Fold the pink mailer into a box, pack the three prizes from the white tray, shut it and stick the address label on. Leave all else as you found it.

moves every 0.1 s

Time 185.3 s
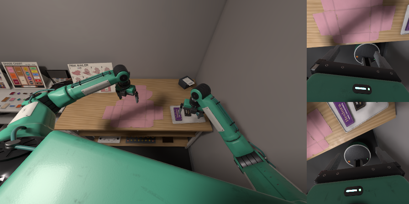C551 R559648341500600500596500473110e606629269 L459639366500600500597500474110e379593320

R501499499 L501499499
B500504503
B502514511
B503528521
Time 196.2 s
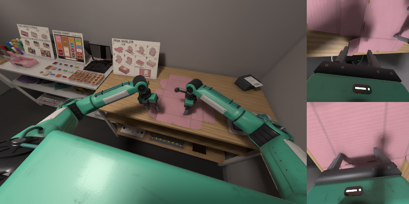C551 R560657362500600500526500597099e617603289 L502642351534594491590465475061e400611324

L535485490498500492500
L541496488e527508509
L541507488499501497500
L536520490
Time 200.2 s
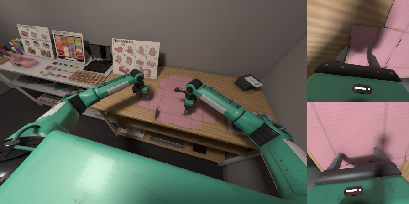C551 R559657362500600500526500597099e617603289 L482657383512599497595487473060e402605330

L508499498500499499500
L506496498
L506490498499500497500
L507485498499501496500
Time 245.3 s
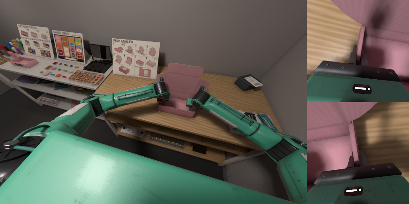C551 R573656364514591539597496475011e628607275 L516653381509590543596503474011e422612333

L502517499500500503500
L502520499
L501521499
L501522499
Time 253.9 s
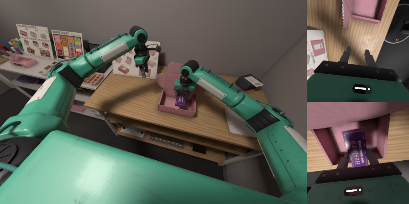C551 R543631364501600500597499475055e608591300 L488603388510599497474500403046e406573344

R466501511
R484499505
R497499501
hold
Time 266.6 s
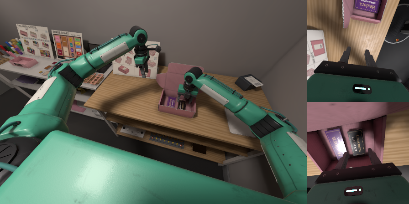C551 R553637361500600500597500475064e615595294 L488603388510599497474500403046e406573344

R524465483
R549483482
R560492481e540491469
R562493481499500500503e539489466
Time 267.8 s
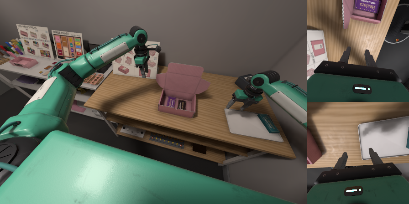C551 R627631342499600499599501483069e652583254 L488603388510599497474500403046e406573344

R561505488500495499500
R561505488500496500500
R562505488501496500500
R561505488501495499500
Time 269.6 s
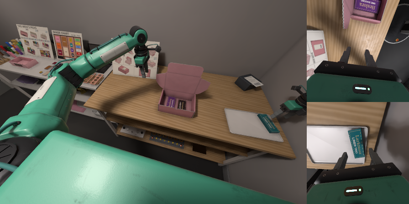C551 R687636331500600499600500499069e657577242 L488603388510599497474500403046e406573344

R497498500
hold
hold
hold
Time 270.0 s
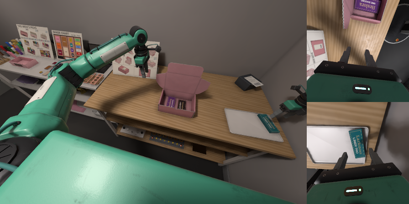C551 R686636331500600499600500499069e657577242 L488603388510599497474500403046e406573344

R498516500501499500492
R497532502501499500490
R497533501
R498525501
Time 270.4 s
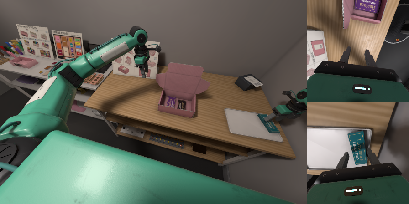C551 R686649332500600500600500500059e655581244 L488603388510599497474500403046e406573344

R498521500
R499518499
R499511498
hold
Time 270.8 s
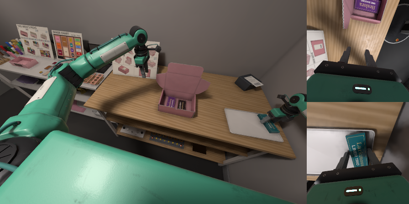C551 R686655332500600500600500500059e654584245 L488603388510599497474500403046e406573344

hold
R499498500500500500484
hold
hold
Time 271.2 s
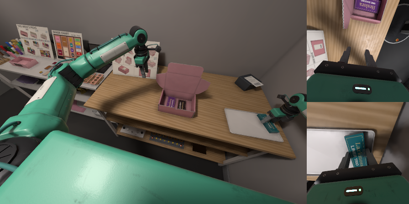C551 R686655332500600500600500500049e654584245 L488603388510599497474500403046e406573344

hold
hold
R499498499500500500494
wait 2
R499475499
R498452499e506482496
R496444499e506480497
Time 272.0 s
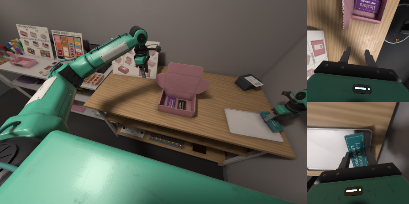C551 R686645332500600500600500500048e655580243 L488603388510599497474500403046e405573344

R492449500500501500500e504484499
R482459502500502500500e503488500
R469471505500502500500e501494500
R453484508500503500500e499501503
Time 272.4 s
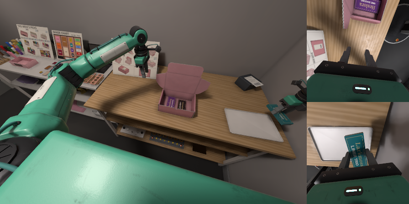C551 R678628333500600501600500497048e657575241 L488603388510599497474500403046e406573344

R441494509500504500500e498503507
R435499509499504500500
R435500510500504501500
R434501511500505501500
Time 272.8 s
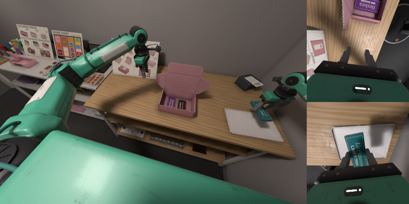C551 R652627338500600501600500491048e656577244 L488603388510599497474500403046e406573344

R435501510500505501500
R433501510500504500500
R434501510500504500500e487510528
R434501511500505500500
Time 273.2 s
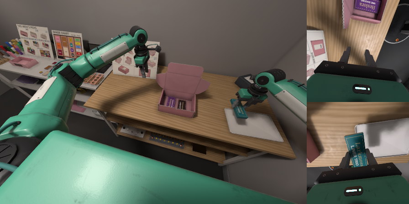C551 R623628342501600501599499484048e652582254 L488603388510599497474500403046e406573344

R435500511500505501500
R435501510500504501500
R436501511500504500500
R436502513500503500500
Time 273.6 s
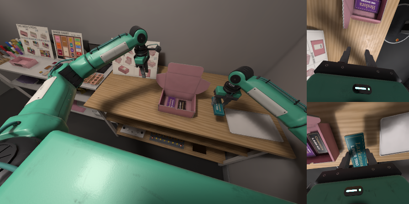C551 R595628348500600500597500477048e643587269 L488603388510599497474500403046e406573344

R437502515500502500500e467508541
R438503519500502500500e463506541
R440503522e459506540
R444504522e459506536
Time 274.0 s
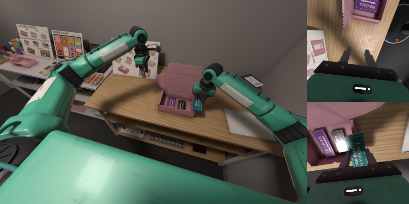C551 R568630356501600500597499474048e627591286 L488603388510599497474500403046e406573344

R450504520e461504531
R467502513
R485500505
R496499501
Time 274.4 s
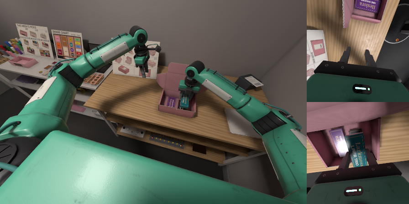C551 R553631363501600500597499474048e615592295 L488603388510599497474500403046e406573344

R500499499
hold
hold
hold
hold
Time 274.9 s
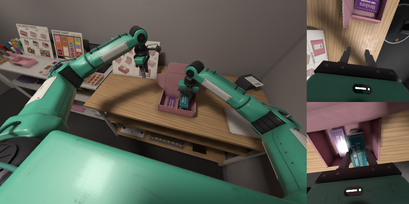C551 R552631363500600500597500474048e615592296 L488603388510599497474500403046e406573344

R501499499
R502499498
R502499498
hold
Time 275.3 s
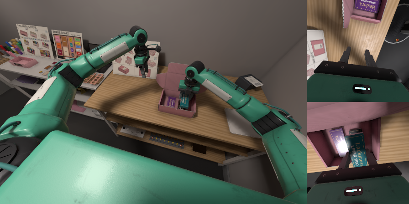C551 R553631363500600500597500474048e615592295 L488603388510599497474500403046e406573344

hold
R503511506
R504523511
R502533507500501501500
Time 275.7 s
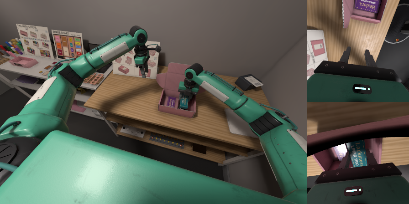C551 R554638366500600500597500474048e614593295 L488603388510599497474500403046e406573344

R501538502
R501529499501500500500
R500517498
R500509499
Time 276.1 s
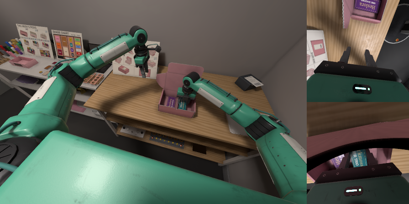C551 R554650366500600500596500474048e612599293 L488603388510599497474500403046e406573344

R500505499
R500502499
R500500499500500500510
hold
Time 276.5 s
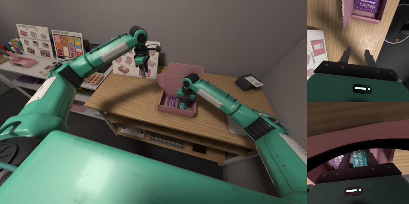C551 R554651366500600500597500474058e612600293 L488603388510599497474500403046e406573344

R501499499
hold
R500496499
R500478497e503489504
R499460494e506483506
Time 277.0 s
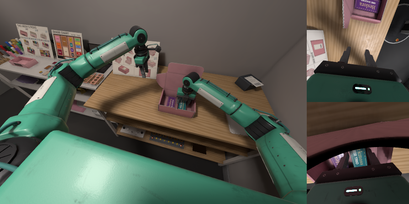C551 R554648366500600500596500474058e613598294 L488603388510599497474500403046e406573344

R497455486e508484503
R497458480501498501500 L503498499
R509468484505487503500 L521495506
R522478491510474506496 L540491513
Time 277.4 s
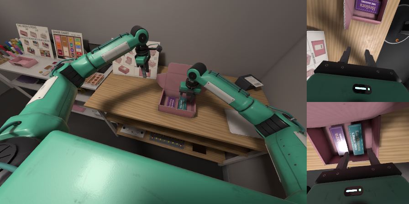C551 R554630360498600504598503482058e620592292 L492603390510599497474500403046e410573345

R529484494513469508500 L550489517e549490515
R528484494513469508500 L547490515501500499500e545488512
R526482494513468508500 L528493508501500499500
R525481494513468508496
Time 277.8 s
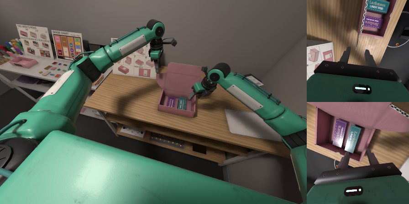C551 R565623358480596519594513531054e634590278 L509599396510599497474500404046e426568350

R524481493514469508500 L498499499
R524481493514469508497
R526482494513468508500
R526483494513469507500
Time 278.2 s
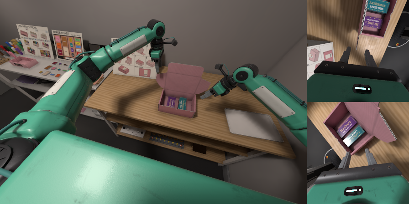C551 R577615355459588523567512573047e645588264 L509599396511599497474500404046e427568350

R525483497513471507500
R523484503511474506500
R520489513508480505500
R518493523506485504497
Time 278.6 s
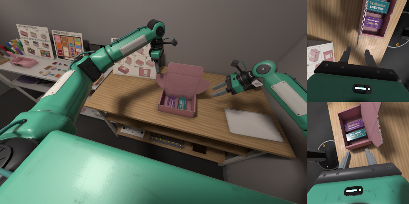C551 R588609357443580518534503594047e646588261 L509599396511599497474500404046e427569351

R515497533504492502500e487494528
R512500537502497500500e483493533
R507500527
R502500513
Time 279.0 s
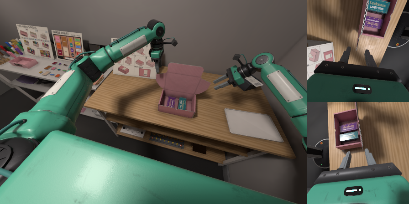C551 R593609371440578516526500597044e641586272 L509599396511599497474500403046e427569350

R501499504
hold
hold
hold
hold
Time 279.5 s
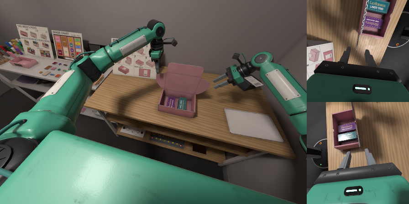C551 R594609372440579516526500597044e640586273 L509599396511599497474500403046e427569350

hold
R498499499
R497499499
hold
hold
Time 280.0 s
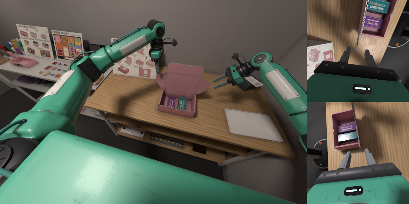C551 R593609372440579516526500596044e640586273 L509599396511599497474500404046e427569350

hold
R493507502499500500493 L500510500499500500492
R487515504499500500486 L501521500499500501485
R484520506499500500500 L502527501499499501500
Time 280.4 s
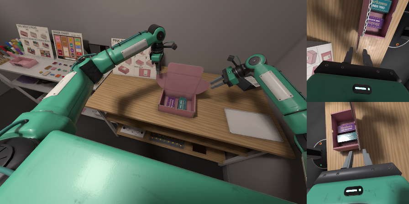C551 R590614374440579515526501597030e638588274 L510605396510599496474499403031e427571350

R486518505499500500470 L502523501499499500470
R491510502 L501513499
hold
R498500499
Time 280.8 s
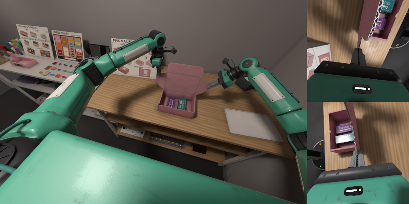C551 R587618375440579515526502596002e636590276 L510610397510599495475498403002e428574350

L500501499
hold
R498500499500501500500 L500501499500499500500
R496500495500509500500 L499501496500490500500
R495500491500519499500 L499501491500481501500
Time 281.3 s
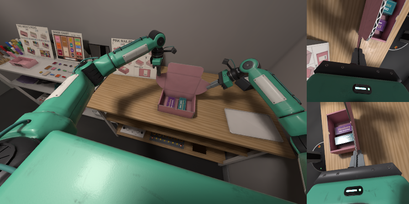C551 R587617374442579521536502593002e637591274 L510610396510599496484498401002e427574349

R492500488500527499500 L499501488500473501500
R490500486499532499500e516501474 L501501486500467501500
R487500486499535499500 L503501485500463501500
R485500487499537499500 L505501485500462501500e501505499
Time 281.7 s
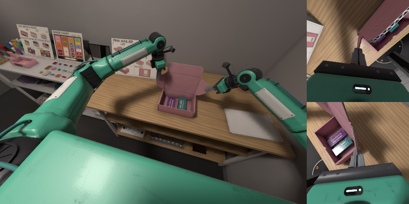C551 R583617369460579546577501564002e645591262 L511610390509600502534499406002e425577349

R483500489499538499500 L507501485500461501500e505504500
R482500491499538499500 L508501486499461501500e509506500
R481500495499538499500 L510501488499460500500e513508500
R481500497499537499500 L511501490499461501500e516505501
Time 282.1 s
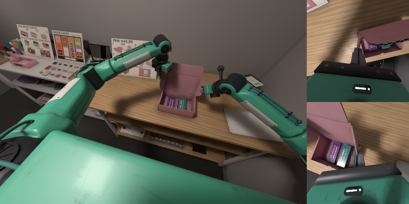C551 R576617366493580560599500511002e642594265 L515610385506600507581500441002e427579349

R482500499499535500500 L511501492500464501500e514496503
R485501500501530499500 L509502493501470500500e509492503
R489505495508520498500e480518511 L504505489507480497500e495501499
R492510490515511497500 L499509483514488495500e483510495
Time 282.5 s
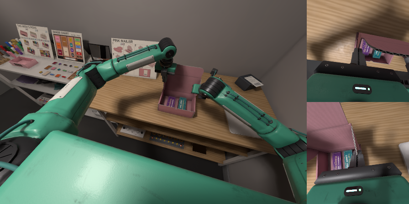C551 R570618364518574565596500473002e631601274 L518611381504598518597500475002e430578349

R494512486518504496500 L496512479518494494500
R496512487517501495500 L495513480518498495500
R497513488518501495500 L495514483518500495500
R497513489518501495500 L495515484517500495500
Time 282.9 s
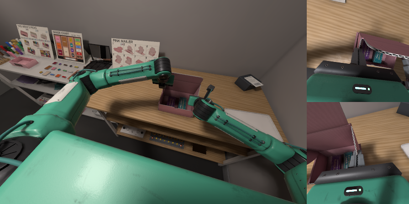C551 R569624359525550583596501471002e632610265 L516616374512588545597499477002e420584346

R497514489518500495500 L495516484517500495500
R498514490518500496500e500515480 L495517484518500495500
R498515492518500496500e498514483 L496518486518499495500e490524488
R498514494517500496500 L497517488517499495513
